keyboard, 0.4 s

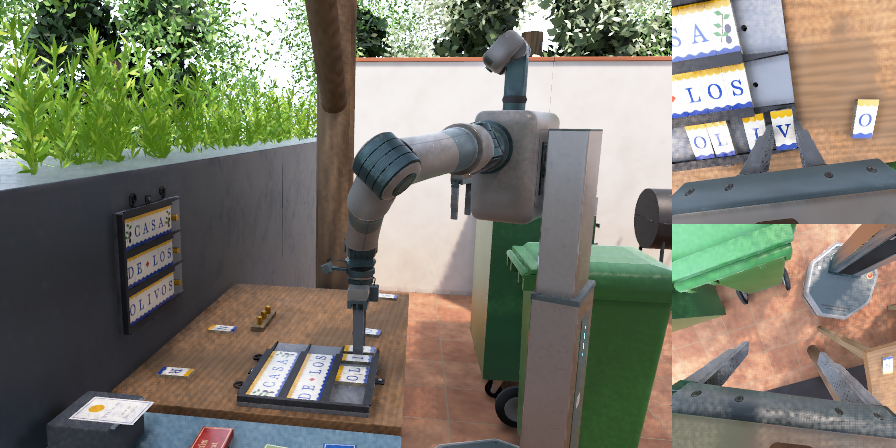R 482 331 2051, 0 100 0, -56 0 -83, 128. L 65 541 1271, 0 100 0, 15 0 99, 37. Base. Camera 1367, 0 18 98, 100 -1 0

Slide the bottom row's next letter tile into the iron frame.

L> a5 s33 x36
